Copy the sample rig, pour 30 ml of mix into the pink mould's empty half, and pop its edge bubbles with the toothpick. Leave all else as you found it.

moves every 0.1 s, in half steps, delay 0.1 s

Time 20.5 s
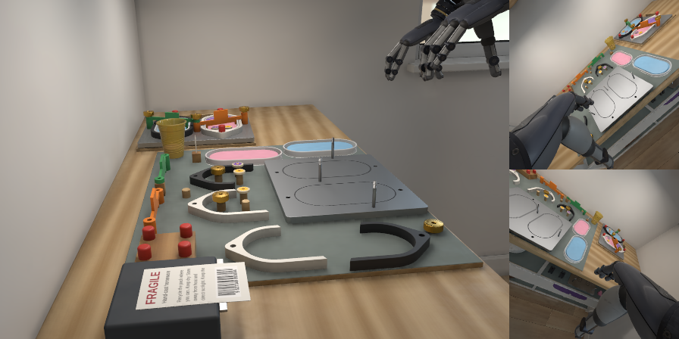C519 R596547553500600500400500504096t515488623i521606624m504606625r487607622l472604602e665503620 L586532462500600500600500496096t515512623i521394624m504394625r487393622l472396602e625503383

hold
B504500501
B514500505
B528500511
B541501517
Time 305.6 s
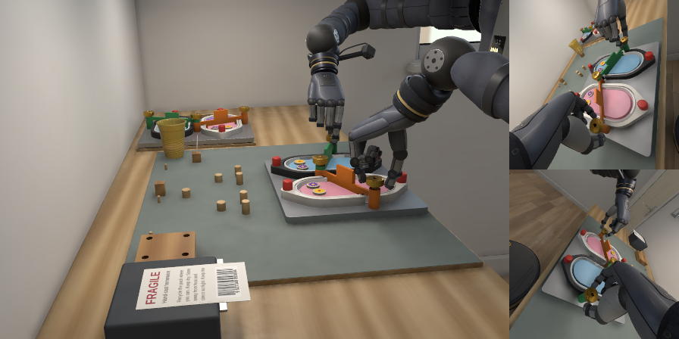C519 R539572508500600500506500400018t515524624i515570625m506544572r490541563l479539558e568512603 L547572440500600500583500445019t516477625i515430625m506456572r490459562l479460558e609542360

R501500502500398500500l500500501 L499500498497398500500t500494500
R500500500499404498500t500504500i500496500 L500500500500404500500t500495500
R500500500499424498500t500501500i501499500 L498500501500424500500t500497499i500502500
R502500499500466500500t500506499i501495499m500500499r500500499l500500499 L500500500497468500500t501492498i501505499m500500498r500499498l500500499
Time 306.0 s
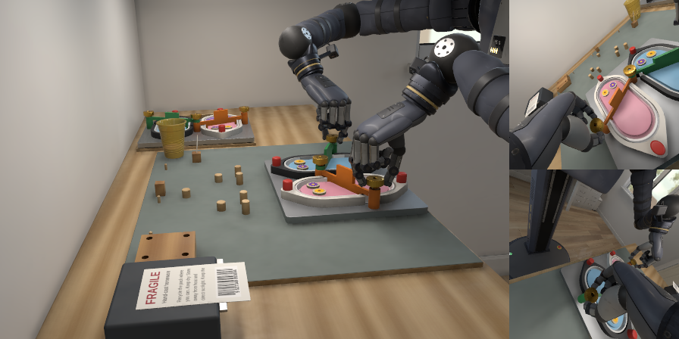C519 R539572508500600499568499427014t515527625i515567625m506544574r490540566l479539559e559515593 L547572440500600501599500510014t515473625i515433625m506456574r490460566l479461560e601554371

R502500499501516502500t500510497i501490497m500500497r500500497l501500497 L500500500497518500500t501488496i501510497m500500497r500500497l501500497
R503500500501562502500t501508498i501492498 L500500500497562500500t501487496i501511497m500500497r500500497
R501500502501594502500t501509498i501492498m500500497r500500497l501501497e549488560 L500500500499592498500t500486496m500500497r500500497l501499497
R500500500500600500500t502510498m500500497r500500497l501500497 L500500500499600498500m500500497r500500497
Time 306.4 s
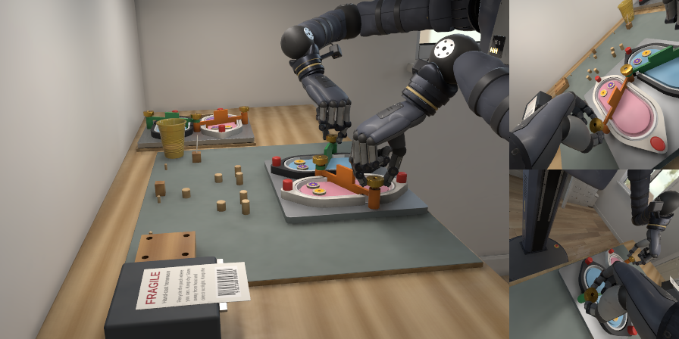C519 R539572508500600500551500414012t514527624i516565625m507544571r491540563l479539557e560516593 L547572440500600499599500489011t515472624i515435625m507456571r490460563l479461557e602553370

R500500500499592498500t502511498i501491498m500500497l500500498 L500498500502594499500t500487497m500500497r500500497l500500498
R500500500500586500500t503513497i501489497m500500497r500500497l500500498e536480535 L500498500503588500500i502511497m500500497r500500497l500500498e517448464
R500500500500582500500m500500497l500500498 L500500500503582500500e499440472
R503500500498578501500m500500497r499500497l500501498e520502517 L500500500503578500500m500500497r500499497l500499498e484448485
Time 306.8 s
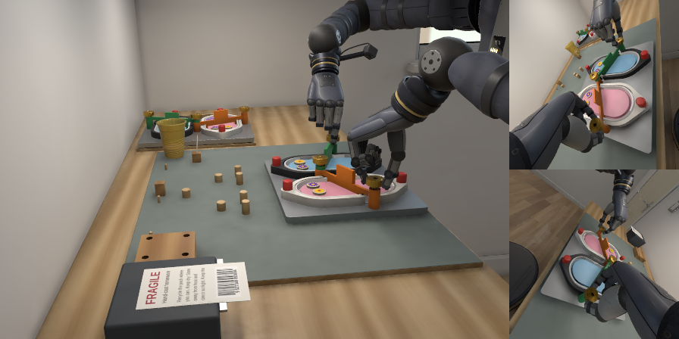C519 R539572508500600501486501401012t514528624i515565625m507544567r491540560l479539554e569512604 L547572440500600499570499429011t515472624i515435625m507456568r490460560l479460554e608541360

R503500500498578501500m500500497l500501498 L500498500502578499500
R500500500500580500500 L500498500500580500500m500500497l500499498
R500500500500582500500m500501498r500501499l500501499 L500500500500582500500r499499499
R502500499500588500500 L500500500500586500500
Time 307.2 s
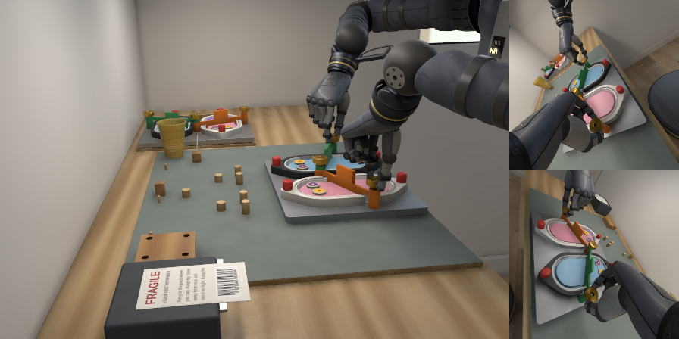C519 R539572508500600500434501425011t514528624i515565625m507544564r490540558l479540552e571514605 L547572440500600499519499402011t515471624i515435625m507456564r490459557l479459552e603535359

R500500500500600500500 L500500500500598500500m500499499r500499499l500499499
R499500498500600500500r500501499l500501499e436530426 L500500500500600500500
R499500498501582502500 L501500502500584500500
R500498500503558500500 L501498502500556500500r499499499
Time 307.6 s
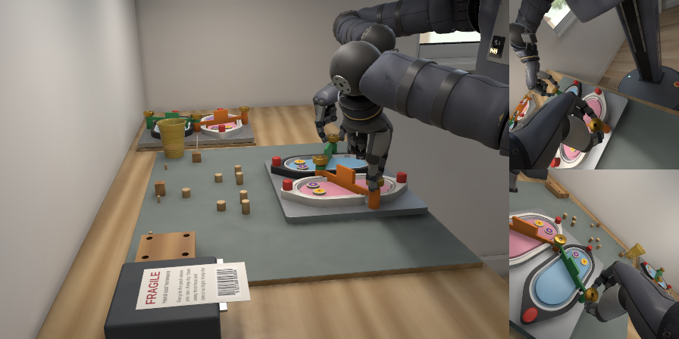C519 R539572508500600499401500484012t514528624i515565625m507545563r490541557l478542551e562521596 L547572440500600500452500412012t515472624i515435625m507455563r490458556l478458551e591537367

R500500500503530500500r500502499 L501500502500528500500
hold
hold
hold
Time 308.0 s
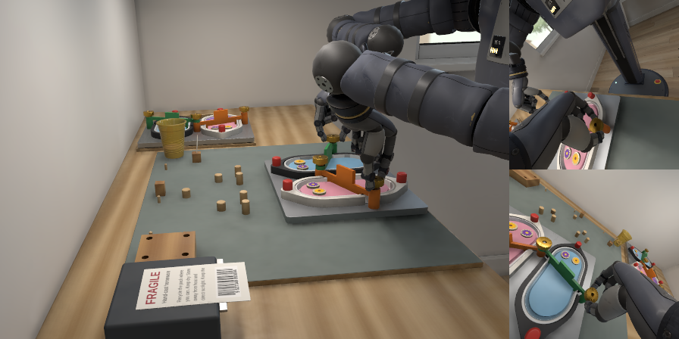C519 R539572508499600500400499504012t514528624i515565625m507545563r490543556l478542550e557523588 L547572440500600501437500423012t515472624i515435625m507455563r489458556l478458551e585538372

R500498500502496499500t502508498i501493498 L501498502499494498500t499492498i501506498
R500498500500490500500t500501500i500499500 L501498502500488500500t500499500i500501500
R500500500500474500500t500499500i500501500 L501500502498474501500t500501500i500499500
R502500499500456500500t500498500i500503500 L500500500498456501500t500502500i500497500
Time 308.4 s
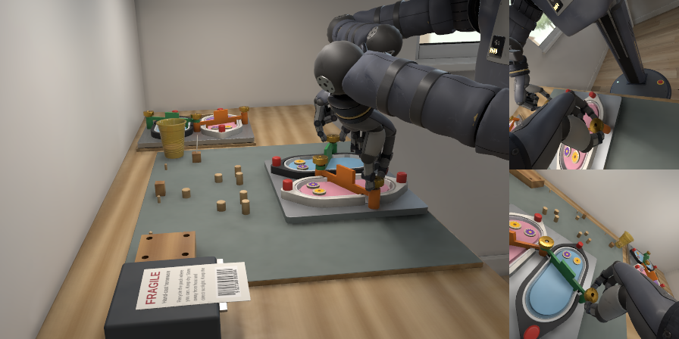C519 R539572508500600500400500498014t514527625i515565625m507545563r490543556l478542550e558523589 L547572440500600500442500419014t515473625i515434625m507455563r489458556l478458551e586538371

R501500502500428500500t500497500i500503500 L500500500500428500500t501502500i500497500
R501500502499404498500e560462572 L502500499500404500500e570490450
R501500502499402498500t500499500e551450559 L502500499500402500500i500499500
R501498502500412500500t500499500m500499503r500498502l500499502 L500500500501412502500i500501500
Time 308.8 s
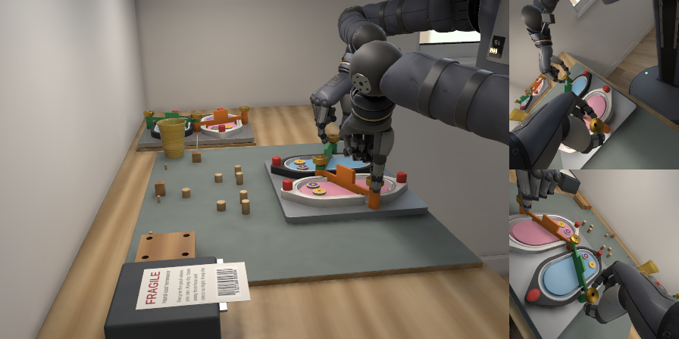C519 R539572508501600501417501444018t514524625i515568625m507545563r490543556l478542550e566518600 L547572440500600499495499400017t516475625i515431625m507455563r489458556l478458551e596537364

R500500500500418500500i500501500m500499506r500499504l500499503 L499500498501418502500t500502500i500499500m500501505r500500503l500502504
R497500500497422500500t501499500r500498507l501498506 L500500500500422500500m500502507r500501503l500501503
R498500501497424500500t501500500i500501500m500500506l501499503 L501500502500424500500t499501500m500502508r500502507l501502506e527522498
R498500501500424500500m500500505r500500504l500500502 L501500502500424500500m499500506r500501504l501500503e522554516
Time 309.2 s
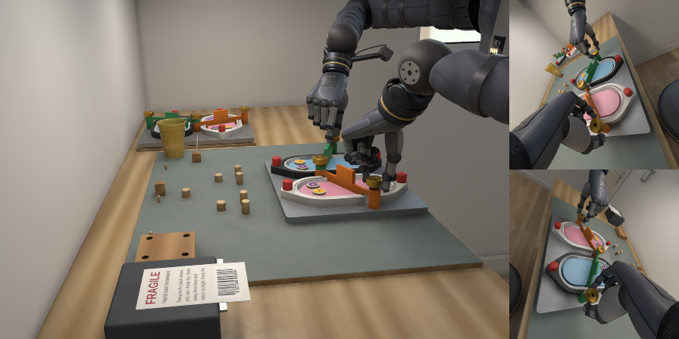C519 R539572508500600501463501407019t515523625i515570625m507544568r490541561l478540555e571511605 L547572440500600499552499415018t516477625i515431625m507457569r490458559l478459554e606535358

R500500500500420500500m500500505r500500502l500500502e477510480 L500500500500422500500l500500503e512566526
R500498497499418498500t500502500r500499503l500499504e472536471 L499500498500418500500t500498500i500499501m500499503r500500504l501501503
R502500499499410498500t500506500i500496500 L499502498500408500500t500494500i499503501l501501503
R501500502500398500500 L497500500498398501500t500494500i499504500m500500501
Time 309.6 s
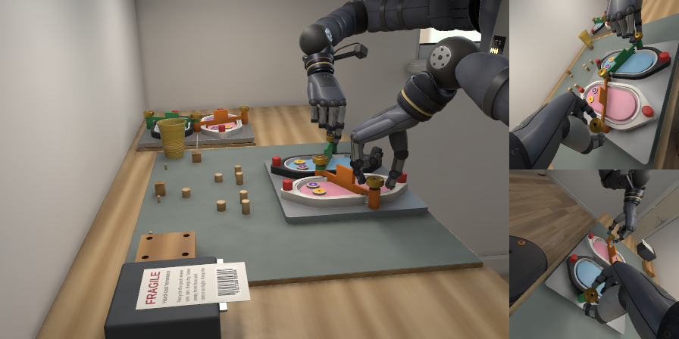C519 R539572508500600500522500402018t515524625i515570625m507543574r490540565l478539558e567514601 L547572440500600500591500459018t515476625i515429626m506457574r490459564l478461558e609546362

R500500500498404501500t500505500i500496500 L498500501497404500500t500494500i500507500
R500500497500424500500t500502499i501499500 L500500500499424498500t501499500i501507500
R502500499500466500500t500507498i501495499m499500499r500500499l501500499 L500500500499468498500t500498499i500502499
R502500499500516500500t500512497i501490498m500500497r500500497l501500497 L500500500497518500500t501492498i501506498m500500499l500500499
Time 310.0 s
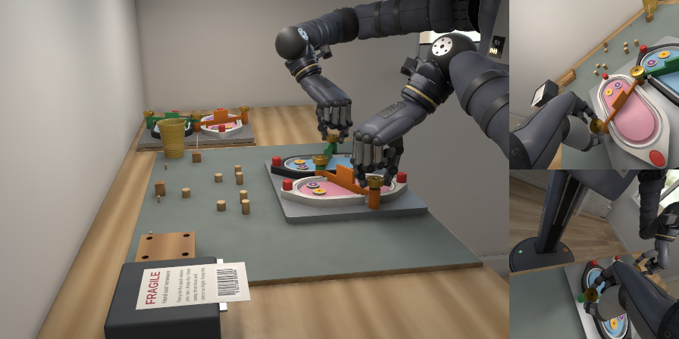C519 R539572508500600499574499433013t516527624i516567625m507544574r490540566l479539559e557518589 L547572440500600501598500518013t514474625i515435626m506457574r490459566l479461560e599558376

R503500500501562502500e532488543 L503500500497562500500t502486497i501509497m500500497r500500497l500500497
R501500502503592500500t501507499i500496499m500500497r500500497l501500497 L503500500499592498500t502483496i502512497l501500497
R500500500500600500500t502506499i500498499m500500497r500500497l500500498 L502500499502600499500t501485496m500500497r500500497
R500500500498592501500t503507498i501496498m500500497r500500497l500500498 L500500500502594499500t500486496i502513496m500500497r500500497l501499497
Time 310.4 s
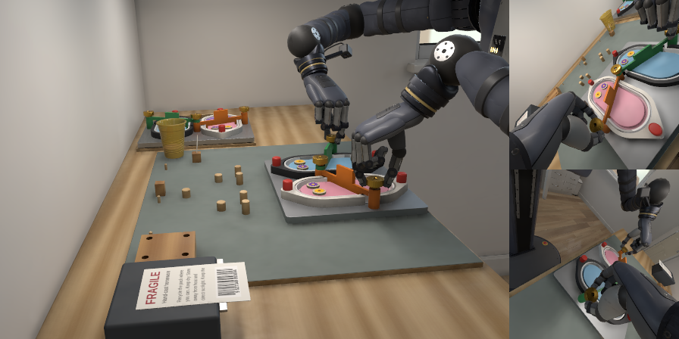C519 R539572508500600501533501406012t514528624i515566625m507544570r490540562l479539556e563516597 L547572440500600499595499470011t516471625i515434626m506456572r490459563l479461557e605551367

R500500500500584500500t503509497i501494498m500500497r500500497l500500498e534484534 L500500500501586502500m500500497
R502500499500582500500t502510497i501492498m500500497l501501498 L500500500503582500500m500500497r500500497l500500498
R502500499500580500500t502511497i501491498m500500497r500501498l501501498 L500500500502578499500m500500497r500499497l500500498
R502500499499578498500t502512497i501490498m500500497l500501498 L500500500500578500500
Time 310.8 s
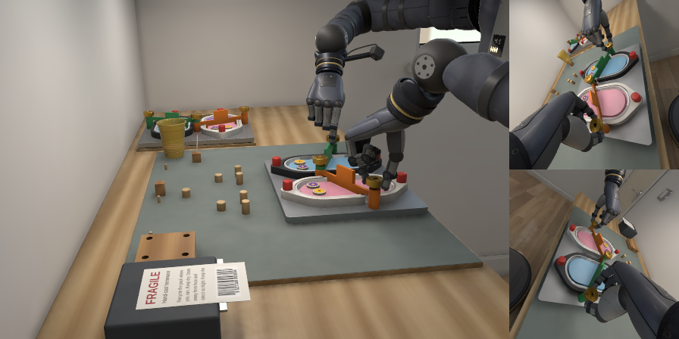C519 R539572508500600501472501404012t514528624i516566625m507544566r491540559l479540553e571514605 L547572440500600500559500420011t515471625i515435625m506456568r490459560l479460554e609541360

R502500499499580498500r499501498 L500500500500582500500m500500497r500499497l500499498
R502500499500584500500m500501498 L500500500502584499500
R500500500501592502500t504512497r499501499l500501499 L500500500502590499500
R499500498501602502500 L500500500500602500500m500499498r500499499l500499499
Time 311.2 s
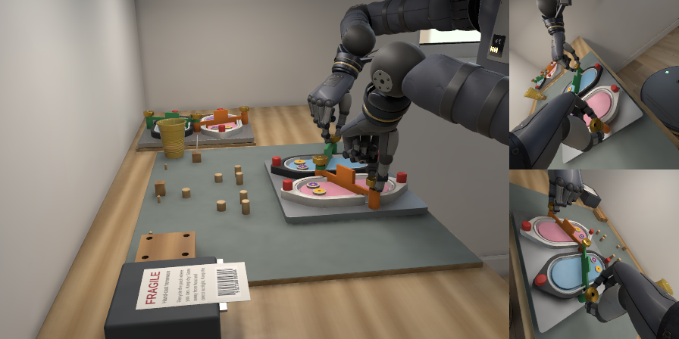C519 R539572508501600500422500437011t514529624i515566625m507544563r490541557l479541552e571517604 L547572440500600500503500400011t515472625i515435625m506456565r490458557l478459552e602541363

R499500498500600500500 L500500500500600500500e426492543
R499498498500582500500r500502499 L500500500500580500500
R499498498503554500500e459516443 L501498502500554500500
R499498498503526500500
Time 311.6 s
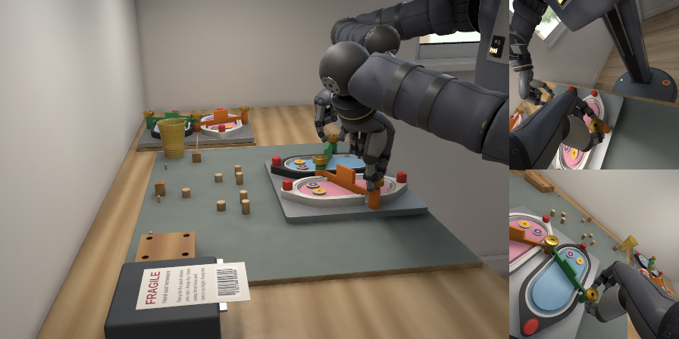C519 R539572508500600499400500496012t514528624i515565625m507545563r490542556l478541551e560525592 L547572440500600500442500418012t516472625i515435625m506455563r490458556l478458551e588540371

hold
hold
R500500500500500500500
hold
hold
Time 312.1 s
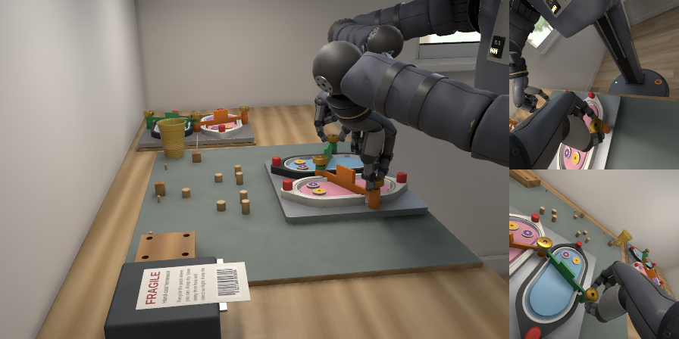C519 R539572508499600499400499503012t514528624i515565625m507545563r490543556l478541551e558525589 L547572440500600500438500422012t516472625i515435625m506455563r490458556l478458551e586540373

hold
R500498500502496499500t504511497i501491497 L500500500498498501500t499487496i502511497
R499498498503490497500t502505499i501496499 L500500500498490501500t500494499i501505499
R499500498504476499500t500499500i500501500 L501498502500474500500t500501500i499500500
R499500498503458500500t499498500i500502500 L502500499500456500500t500502500i499498500
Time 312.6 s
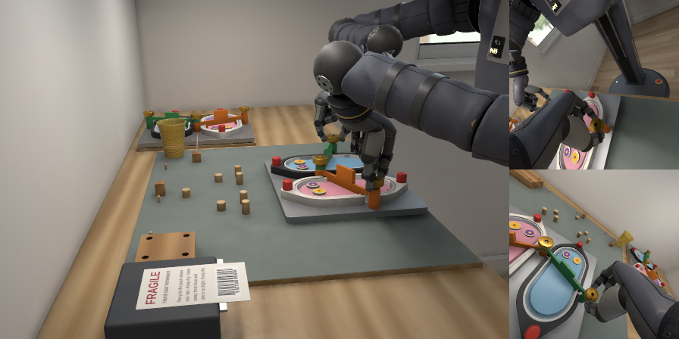C519 R539572508500600499400500499012t515528624i515566625m507545563r490543556l478541551e558525589 L547572440500600500440500420012t516472625i516435625m506455563r490458556l478458551e586540373

R500500500500428500500t500498500i500503500 L502502499500428500500t501502500i500497500
R501500502500404500500e560462575 L500500500500404500500t501503500i501496500
R501500504500402500500t500499500i500501500e551452559 L500498500500404500500
R500500503499410498500 L500498500501412502500t500503500m500500501r500500501l500500501
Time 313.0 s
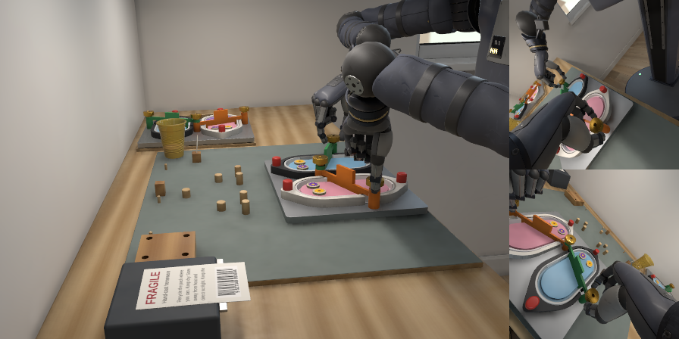C519 R539572508500600501412500452017t514525624i515568625m507545563r490543556l478541551e567520600 L547573440500600500486500401017t516475625i515432625m506455563r490458556l478458551e596540365

R498500501499416498500t500499500m500499503r500499502l500499501 L499500498501418502500t499501500i499500500m500501505r500500503l501502503
R498500501499420498500t500499500i500501500m500500506r500500504l501497503 L500500500500420500500i499500500m500502507r500501503l501502505
R498500501500424500500m500500506r500499503l500498505 L501500502500422500500m500501507r500502506l500501503e530528501
R498500501498424501500m500500506r500498506l500499503 L501500502500422500500m500500506l500500502e521552519
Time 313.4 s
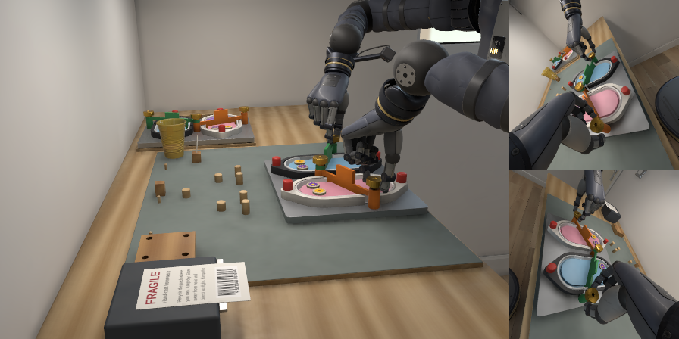C519 R539572508500600501458501409017t514524624i515569625m507544566r490542558l478540552e572513606 L547572440500600500547500412019t516478625i515430625m506457567r490458559l479460554e607539359

R500500500500420500500t501499500m500499505r500498505l500500502 L500502500500420500500m500499504r500501505l500500502
R499498498499416498500t501501500m500499504r500499505l501500504 L499500498500416500500t500496500i500502500m500499503r500500504l501501504
R502500499499406498500t501505500i500497500r500500503 L499502498500408500500t500493500i500505500
R502500499500396500500 L497500500500398500500i500505500r500500501
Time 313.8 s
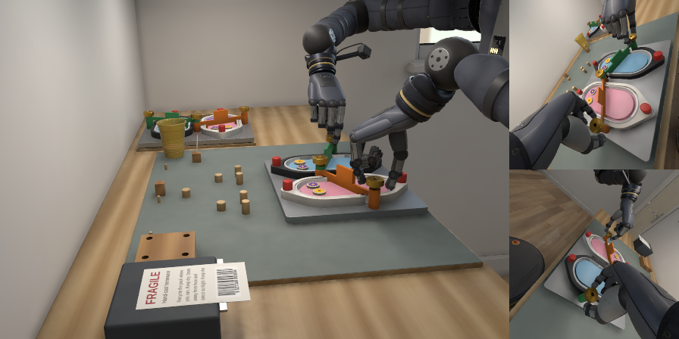C519 R539572508500600501515501401018t515524624i515570625m507543573r490540564l478539557e567514601 L547572440500600500588500453019t515477625i515430625m507456573r490460565l478461558e609548363

R502500499500406500500t500504500 L498500501500406500500t500494500i500506500
R500500500500428500500t499499500i500497500 L500498500497428500500t501494498i501504499
R502500499500472500500 L502500499497472500500t501489497i501508498m500500497r500500497l500499498
R502500499500522500500i500497501 L500500500499522498500t502486495i502512496l501500497
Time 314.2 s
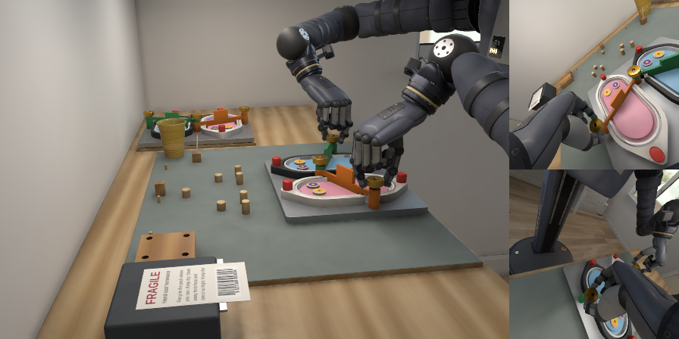C519 R539572508500600500573500431014t516526625i515567625m507543574r490540566l479539559e557517590 L547572440500600501599500516013t515473625i515434626m507456574r490460566l479461559e600559376

R501500502501566502500t500502500i499500500e535490546 L500500500499566498500t502486496m500500497r500500497l501500497
R500500503501594502500t500508499i500496499m500501499r500500499 L500500500499594498500t501485496i502513496m500500497r500500497l501500498
R500500500500600500500t501513497i501491497m500500497r500500497l500500498 L501500502500600500500m500500497r500500497l500500498
R500500500499592498500t502514496i502487496l501500497e545482549 L500498500500592500500m500500497r500500497l500500498
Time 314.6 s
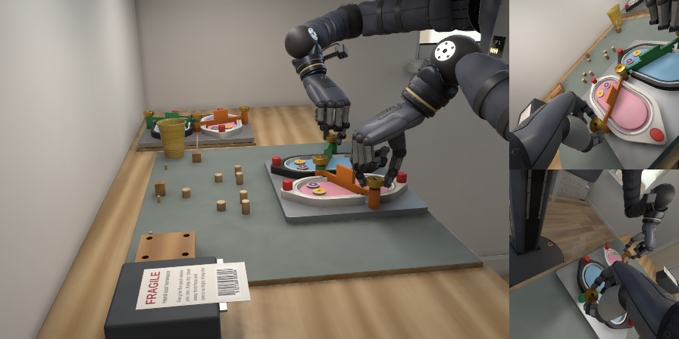C519 R539572508500600501540501409014t514526625i515567626m507543574r490540566l479539559e563516597 L547573440500600499597499477011t516471624i515435625m507456570r490460563l479461556e606552367

R500498500498584501500t502512497m500500497r500500497 L500498500503586500500e512456471
R500498500500580500500t503513497i502488497m500500497r500500497l501501497 L500500500503582500500t501486496m500500497r500500497l500499498e499448474
R502498499500578500500m500500497r500500497e519508516 L500500500503578500500e483442480
R503500500500578500500m500500497r500500497l500500498 L500498500500576500500m500500497r500499498l500499498
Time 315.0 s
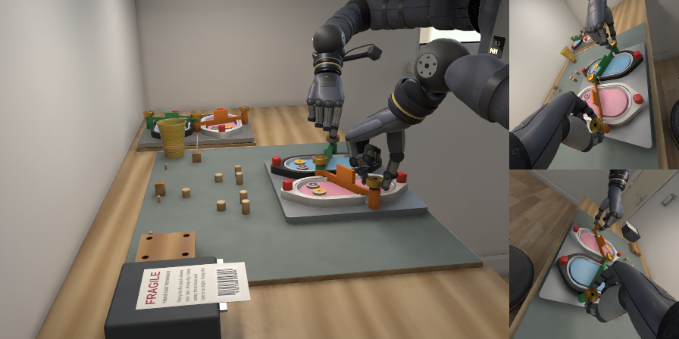C519 R539573508500600501477501403011t514528624i516565625m507544570r490540562l479539556e570512605 L547573440500600500564500423011t516471624i515435625m507456567r490460559l479461554e609542360

R501500502500580500500m500500497r500500497l500500498 L501500502500580500500
R500500500500582500500 L501500502500582500500m500499498r499499499l500499499
R500500500500590500500t504512497m500500497r500501498l500501498 L501500502500588500500
R500500500500602500500 L501500502500600500500
